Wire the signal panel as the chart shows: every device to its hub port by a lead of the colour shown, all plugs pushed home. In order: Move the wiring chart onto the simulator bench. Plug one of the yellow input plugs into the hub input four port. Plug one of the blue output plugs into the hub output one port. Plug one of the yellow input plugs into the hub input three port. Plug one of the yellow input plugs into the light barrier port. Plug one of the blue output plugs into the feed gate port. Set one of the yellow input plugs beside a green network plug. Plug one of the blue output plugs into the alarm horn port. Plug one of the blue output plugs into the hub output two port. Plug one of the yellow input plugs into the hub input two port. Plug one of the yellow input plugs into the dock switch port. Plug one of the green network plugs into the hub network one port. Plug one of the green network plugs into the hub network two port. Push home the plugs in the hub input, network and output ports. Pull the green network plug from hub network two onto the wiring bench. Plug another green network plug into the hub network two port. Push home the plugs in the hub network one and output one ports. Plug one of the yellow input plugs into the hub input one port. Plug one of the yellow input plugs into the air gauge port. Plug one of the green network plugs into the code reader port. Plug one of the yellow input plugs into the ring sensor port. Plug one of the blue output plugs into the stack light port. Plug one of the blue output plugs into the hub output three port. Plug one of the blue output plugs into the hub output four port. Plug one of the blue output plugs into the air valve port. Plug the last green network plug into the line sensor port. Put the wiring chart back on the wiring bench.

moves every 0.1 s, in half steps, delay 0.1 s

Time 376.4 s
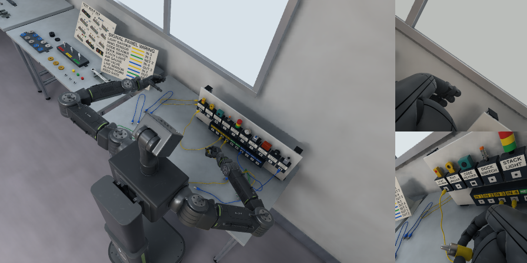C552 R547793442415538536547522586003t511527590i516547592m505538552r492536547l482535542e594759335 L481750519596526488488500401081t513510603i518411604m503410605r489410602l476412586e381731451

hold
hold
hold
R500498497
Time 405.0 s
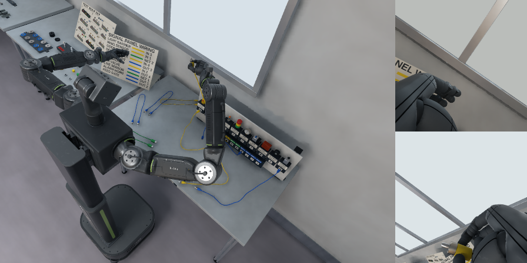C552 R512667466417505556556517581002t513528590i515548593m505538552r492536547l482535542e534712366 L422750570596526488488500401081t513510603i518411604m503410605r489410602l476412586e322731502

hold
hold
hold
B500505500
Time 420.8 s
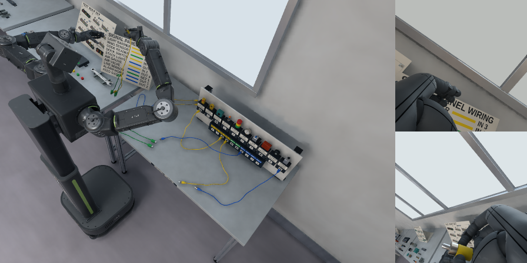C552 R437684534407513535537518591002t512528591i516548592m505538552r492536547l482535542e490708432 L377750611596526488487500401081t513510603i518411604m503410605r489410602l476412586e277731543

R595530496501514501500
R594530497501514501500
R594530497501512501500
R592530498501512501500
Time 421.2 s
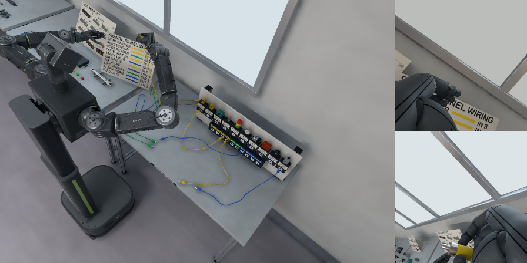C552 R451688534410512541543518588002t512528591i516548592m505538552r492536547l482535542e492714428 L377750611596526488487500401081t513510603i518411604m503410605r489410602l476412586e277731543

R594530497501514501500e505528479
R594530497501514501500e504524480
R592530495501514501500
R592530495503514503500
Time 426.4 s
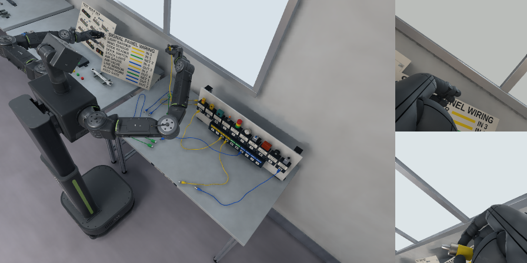C552 R486700534418508556557517580002t511528591i516548592m505538552r492536547l482535542e494724423 L377750611596526488487500401081t513510603i518411604m503410605r489410602l476412586e277731543

hold
hold
hold
hold
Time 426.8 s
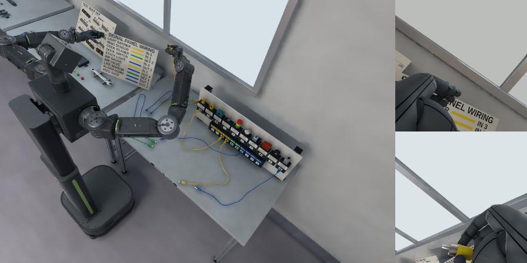C552 R486700534418508556557517580002t511528591i516548592m505538552r492536547l482535542e494724423 L377750611596526488487500401081t513510603i518411604m503410605r489410602l476412586e277731543

hold
hold
hold
hold
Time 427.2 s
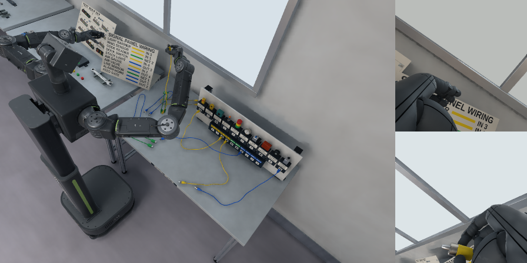C552 R486700534418508556557517580002t511528591i516548592m505538552r492536547l482535542e494724423 L377750611596526488487500401081t513510603i518411604m503410605r489410602l476412586e277731543

hold
hold
hold
hold
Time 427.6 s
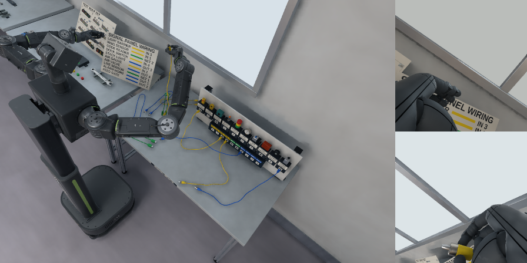C552 R486700534418508556557517580002t511528591i516548592m505538552r492536547l482535542e494724423 L377750611596526488487500401081t513510603i518411604m503410605r489410602l476412586e277731543

hold
hold
hold
hold
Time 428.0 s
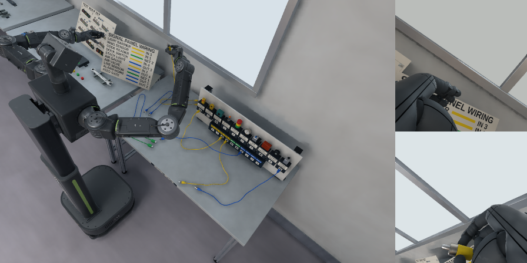C552 R486700534418508556557517580002t511528591i516548592m505538552r492536547l482535542e494724423 L377750611596526488487500401081t513510603i518411604m503410605r489410602l476412586e277731543

hold
hold
hold
hold
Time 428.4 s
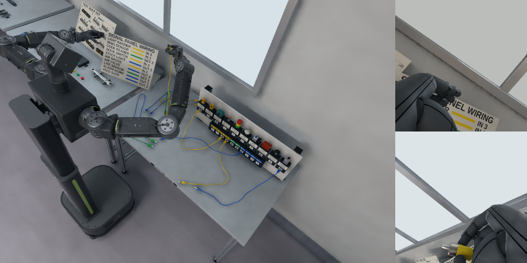C552 R486700534418508556557517580002t511528591i516548592m505538552r492536547l482535542e494724423 L377750611596526488487500401081t513510603i518411604m503410605r489410602l476412586e277731543

hold
hold
hold
hold
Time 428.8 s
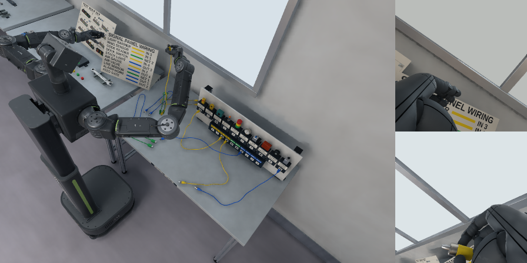C552 R486700534418508556557517580002t511528591i516548592m505538552r492536547l482535542e494724423 L377750611596526488487500401081t513510603i518411604m503410605r489410602l476412586e277731543

hold
hold
hold
hold
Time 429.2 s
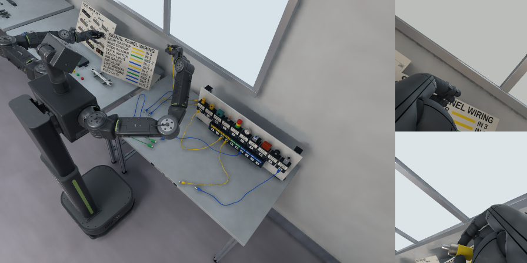C552 R486700534418508556557517580002t511528591i516548592m505538552r492536547l482535542e494724423 L377750611596526488487500401081t513510603i518411604m503410605r489410602l476412586e277731543

hold
hold
hold
hold
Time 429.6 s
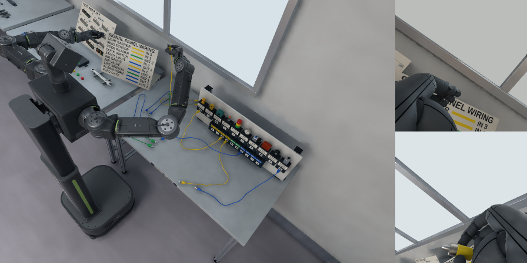C552 R486700534418508556557517580002t511528591i516548592m505538552r492536547l482535542e494724423 L377750611596526488487500401081t513510603i518411604m503410605r489410602l476412586e277731543

hold
hold
hold
hold
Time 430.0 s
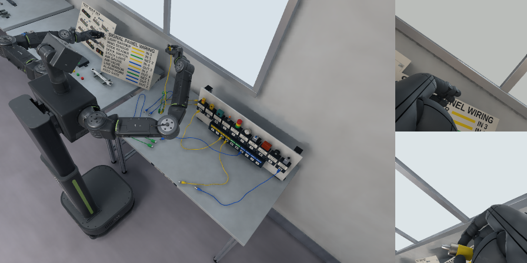C552 R486700534418508556557517580002t511528591i516548592m505538552r492536547l482535542e494724423 L377750611596526488487500401081t513510603i518411604m503410605r489410602l476412586e277731543

hold
hold
hold
hold
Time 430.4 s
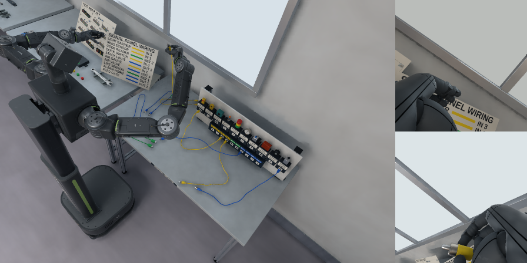C552 R486700534418508556557517580002t511528591i516548592m505538552r492536547l482535542e494724423 L377750611596526488487500401081t513510603i518411604m503410605r489410602l476412586e277731543

hold
hold
hold
hold
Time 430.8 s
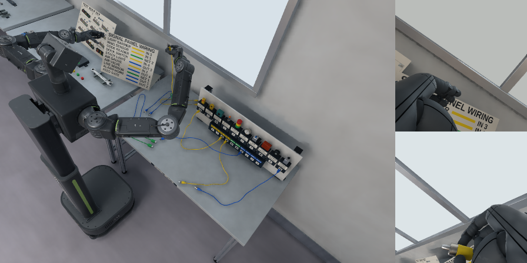C552 R486700534418508556557517580002t511528591i516548592m505538552r492536547l482535542e494724423 L377750611596526488487500401081t513510603i518411604m503410605r489410602l476412586e277731543

hold
hold
hold
hold
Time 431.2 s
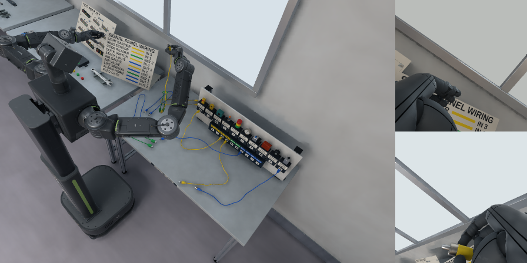C552 R486700534418508556557517580002t511528591i516548592m505538552r492536547l482535542e494724423 L377750611596526488487500401081t513510603i518411604m503410605r489410602l476412586e277731543

hold
hold
hold
hold
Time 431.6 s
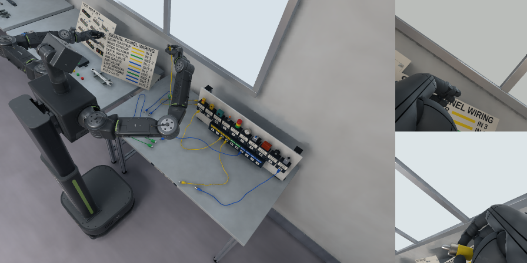C552 R486700534418508556557517580002t511528591i516548592m505538552r492536547l482535542e494724423 L377750611596526488487500401081t513510603i518411604m503410605r489410602l476412586e277731543

hold
hold
hold
hold
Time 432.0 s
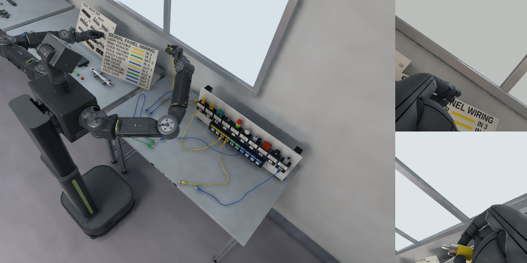C552 R486700534418508556557517580002t511528591i516548592m505538552r492536547l482535542e494724423 L377750611596526488487500401081t513510603i518411604m503410605r489410602l476412586e277731543

hold
hold
hold
hold
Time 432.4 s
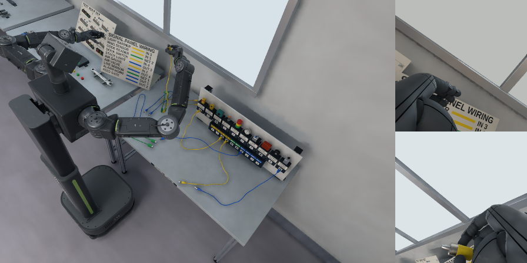C552 R486700534418508556557517580002t511528591i516548592m505538552r492536547l482535542e494724423 L377750611596526488487500401081t513510603i518411604m503410605r489410602l476412586e277731543

hold
hold
hold
hold
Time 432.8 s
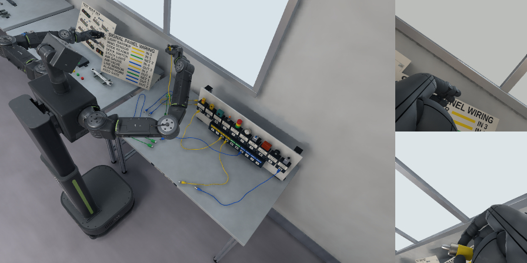C552 R486700534418508556557517580002t511528591i516548592m505538552r492536547l482535542e494724423 L377750611596526488487500401081t513510603i518411604m503410605r489410602l476412586e277731543

hold
hold
hold
hold
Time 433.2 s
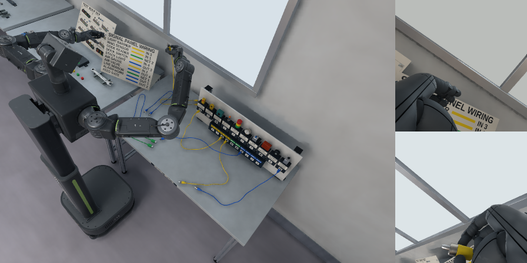C552 R486700534418508556557517580002t511528591i516548592m505538552r492536547l482535542e494724423 L377750611596526488487500401081t513510603i518411604m503410605r489410602l476412586e277731543

hold
hold
hold
hold
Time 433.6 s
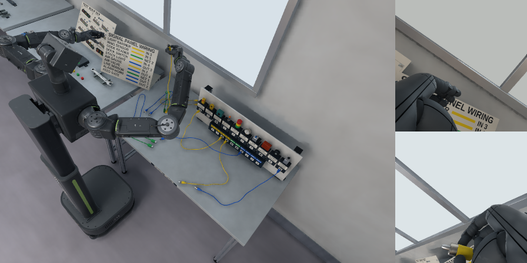C552 R486700534418508556557517580002t511528591i516548592m505538552r492536547l482535542e494724423 L377750611596526488487500401081t513510603i518411604m503410605r489410602l476412586e277731543

hold
hold
hold
hold
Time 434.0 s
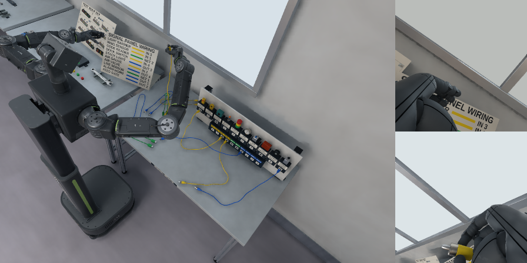C552 R486700534418508556557517580002t511528591i516548592m505538552r492536547l482535542e494724423 L377750611596526488487500401081t513510603i518411604m503410605r489410602l476412586e277731543

hold
hold
hold
hold
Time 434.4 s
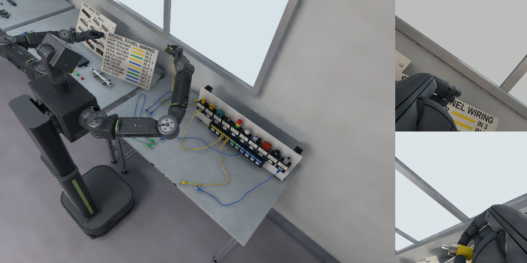C552 R486700534418508556557517580002t511528591i516548592m505538552r492536547l482535542e494724423 L377750611596526488487500401081t513510603i518411604m503410605r489410602l476412586e277731543

hold
hold
hold
hold
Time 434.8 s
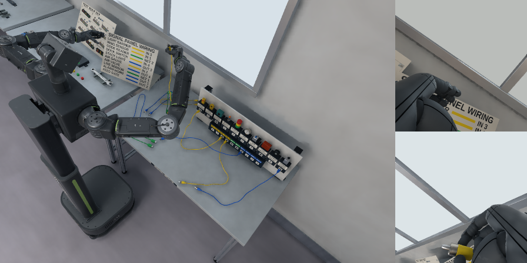C552 R486700534418508556557517580002t511528591i516548592m505538552r492536547l482535542e494724423 L377750611596526488487500401081t513510603i518411604m503410605r489410602l476412586e277731543

hold
hold
hold
hold
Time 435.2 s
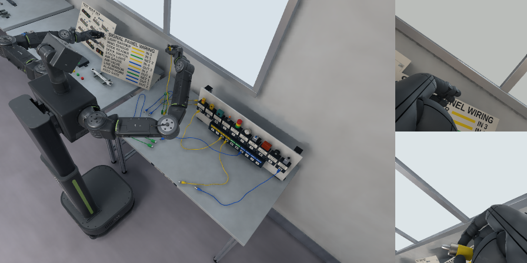C552 R486700534418508556557517580002t511528591i516548592m505538552r492536547l482535542e494724423 L377750611596526488487500401081t513510603i518411604m503410605r489410602l476412586e277731543

hold
hold
hold
hold
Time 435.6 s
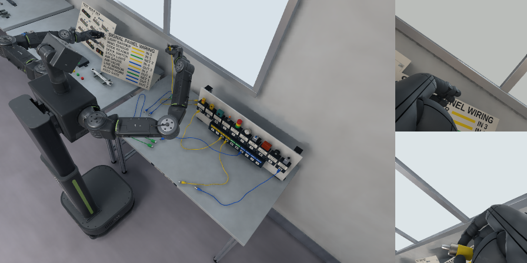C552 R486700534418508556557517580002t511528591i516548592m505538552r492536547l482535542e494724423 L377750611596526488487500401081t513510603i518411604m503410605r489410602l476412586e277731543

hold
hold
hold
hold
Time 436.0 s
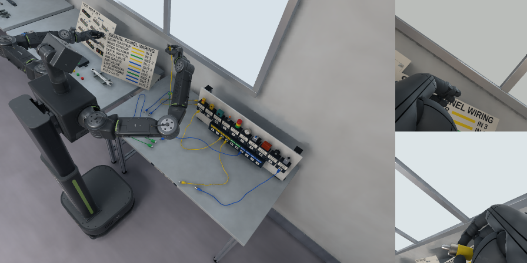C552 R486700534418508556557517580002t511528591i516548592m505538552r492536547l482535542e494724423 L377750611596526488487500401081t513510603i518411604m503410605r489410602l476412586e277731543

R509504508
R522510518499500499500
R531516529
R536520532
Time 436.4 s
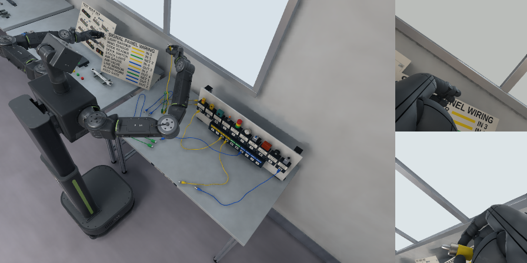C552 R487700535418509556557517581002t511528591i516548592m505538552r492536547l482535542e494724424 L377750610596526488487500401081t513510603i518411604m503410605r489410602l476412586e277731543

R536522535499500499500
R538520533497500497500
R538520533
R538520533497502497500
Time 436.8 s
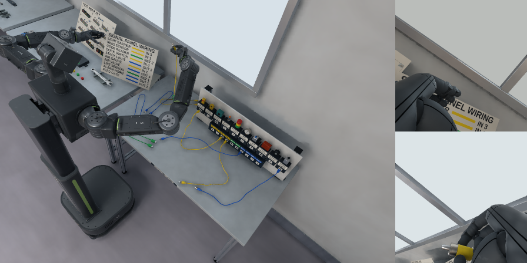C552 R493703541418510556557518581002t511528591i516548592m505538552r492536547l482535542e494725431 L377750611596526488487500401081t513510603i518411604m503410605r489410602l476412586e277731543

R536520535
R536520535499502499500
R535524533497500497500
R532528530
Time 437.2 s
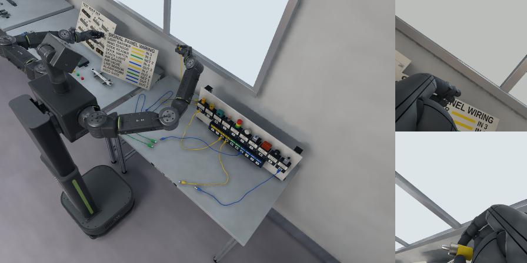C552 R499707546418512556557518580002t511528591i516548592m505538552r492536547l482535542e493726438 L377750611596526488488500401081t513510603i518411604m503410605r489410602l476412586e277731543

R531536529497500497500
R528546526497500497500
R522562518496500496500e494518529
R515576511496500496500e498524515
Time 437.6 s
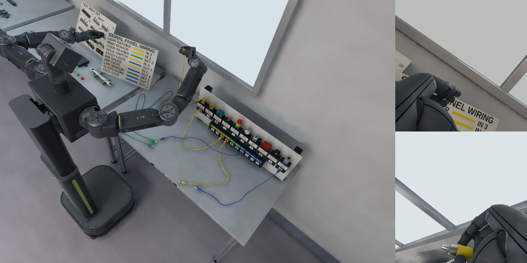C552 R504712551418513555557518580002t511528591i516548592m505538552r492536547l482535542e492728445 L377750611596526488488500401081t513510603i518411604m503410605r489410602l476412586e277731543

R506586500496498496500
R495592488496498496500
R480596475495498494500t503508497i502489493
R464602460495496494500t502505499i501492495
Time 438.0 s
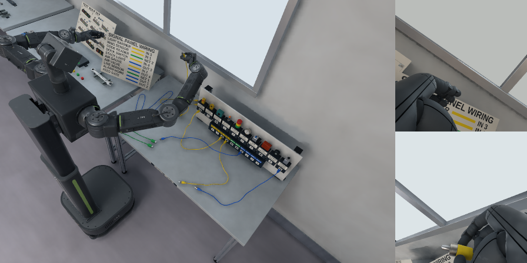C552 R506724553418516554557519580002t511528591i516548592m505538552r492536547l482535542e492732446 L377750611596526488487500401081t513510603i518411604m503410605r489410602l476412586e277731543

R452602446495496494500i501492495
R444600437495494494500t502507497i501492495
R440596433495494494500t502510496i502491495e505532415
R439596431493494493500t502511495i502490495e501528416
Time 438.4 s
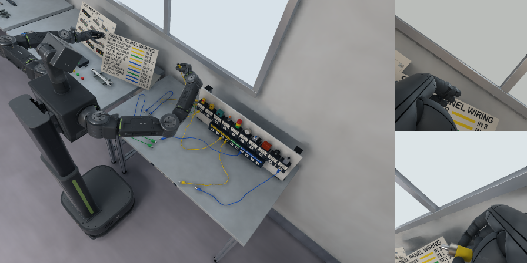C552 R500740546417520553556519581003t512526592i515547591m505538552r492536547l482535542e494740436 L377750611596526488487500401081t513510603i518411604m503410605r489410602l476412586e277731543

R437596430493494493500t502512494i502489494e497528422
R437598430493494495500t503514493i501489493e494528427
R437598430493494495500i501488493
R437598430493494495500t504514493
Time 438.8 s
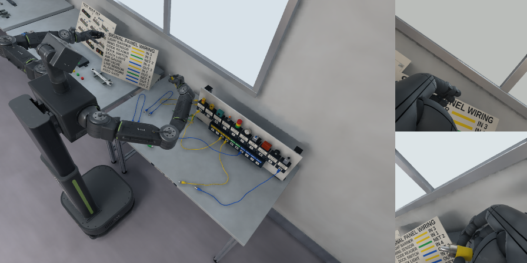C552 R490755536417525550555520581002t511527591i517547592m505538552r492536547l482535542e494744423 L377750610596526488487500401081t513510603i518411604m503410605r489410602l476412586e277731543

R437598433493496493500
R439598434492498491500
R440600436491500490500
R441600437489504488500t504510496i501491495
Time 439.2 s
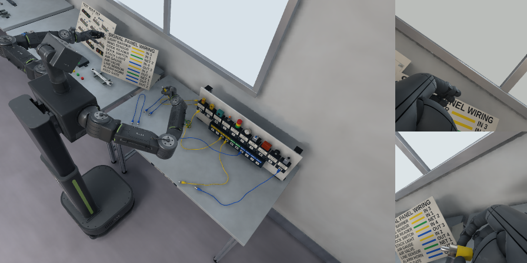C552 R481770526417530548554521581002t511527591i517547592m505538552r492536547l482535542e492748413 L377750610596526488487500401081t513510603i518411604m503410605r489410602l476412586e277731543

R440602438487506488500t503507497i500494497
R442600441487508485500e493486466
R449598452487508485500t503508497
R457592464487508485500t503509496i501493496
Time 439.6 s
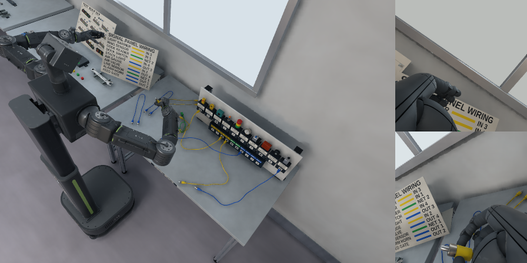C552 R472786517421538548558522578003t512527591i516547592m505538552r492536547l482535542e490748405 L377750610596526488487500401081t513510603i518411604m503410605r489410602l476412586e277731543

R466588480488508484500t503511495i502491495e505498514
R476580497488508481500t502510496i501492496
R485576513490508477500t502509496i501493496
R496574528490510471500t502510496i501492496
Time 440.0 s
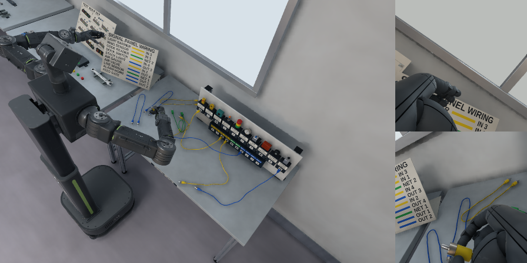C552 R467801513427548548563523574003t513527591i516547592m505538552r492536547l482535542e490747406 L377750611596526488487500401081t513510603i518411604m503410605r489410602l476412586e277731543

R506582543491512465500t502511495i502491495
R514588555491512463500t502512494i502489494
R523592565489514461500t502514493i502488493
R529588571489512464500i501488492
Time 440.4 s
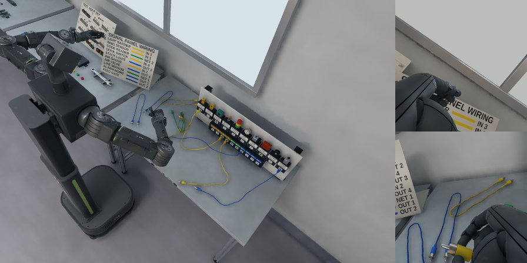C552 R467813519437561548569516570003t512527591i517547592m505538552r492536547l482535542e488759411 L377750610596526488487500401081t513510603i518411604m503410605r489410602l476412586e277731543

R535578573490512468500t503514493
R544566573493508474500
R548558572494508478500e484532584
R554552572494506481500
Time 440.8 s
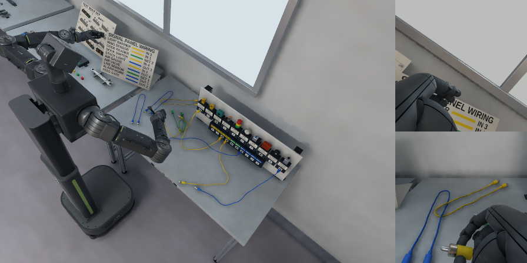C552 R472826530450573547575508566002t511528590i517547592m505538552r492536547l482535542e485770422 L377750611596526488488500401081t513510603i518411604m503410605r489410602l476412586e277731543

R555550574495506483500
R554550572495506483500
R544552565495506486500
R531552556496504487500
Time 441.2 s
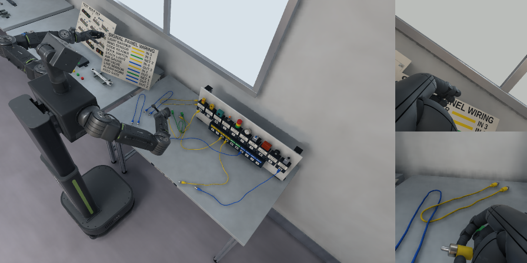C552 R480835541458578546577503564002t511528590i517547592m505538552r492536547l482535542e482773435 L377750611596526488488500401081t513510603i518411604m503410605r489410602l476412586e277731543

R515552541
R501548528
R495542518
R494530511
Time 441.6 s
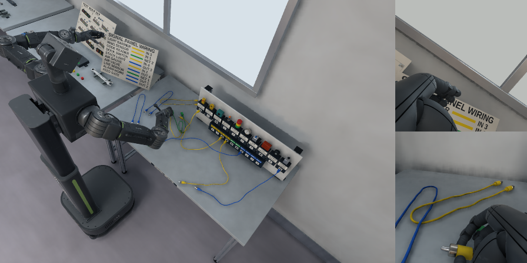C552 R483843549463581546578500563002t511528590i517547592m505538552r492536547l482535542e478777446 L377751611596526488488500401081t513510603i518411604m503410605r489410602l476412586e277731543

R497518505t505513494i501489493
R499508501500502500500t504509497i500492496
Rt504507497i500494497
Rt503508497i501492496
